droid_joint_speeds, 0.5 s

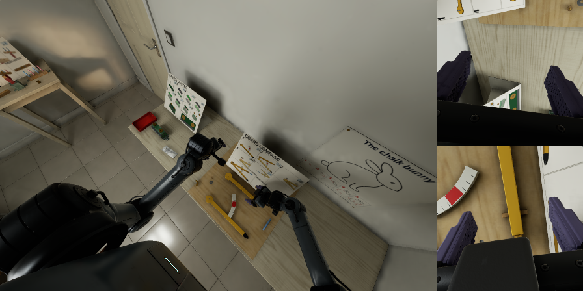R joints 33 20 -63 64 -49 -21 17, 440 -43 105, 4 42 -91, 100 -8 0, 94. L joints -7 8 -9 126 15 -96 68, 438 239 353, 39 2 -92, -87 33 -36, 94. Torso joints 677. Base. Camera 210 39 1010, 36 28 -89, 61 -79 0

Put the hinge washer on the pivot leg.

[0.00, 0.00, 0.00, 0.00, 0.00, 0.00, 0.00, 0.00, 0.03, 0.15, -0.29, -0.16, 0.05, 0.19, -1.03, 0.00, 0.001, 0.000, 0.000, 0.000]
